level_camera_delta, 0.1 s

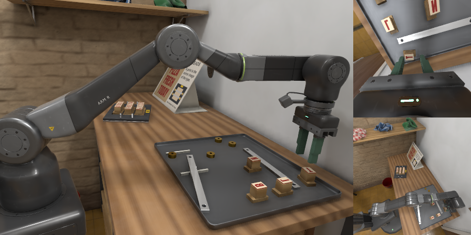R 365 281 602, -1 100 0, -13 0 99, 43. Base. Camera 365, 1 31 95, 100 -5 0

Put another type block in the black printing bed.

R513499490500501500500
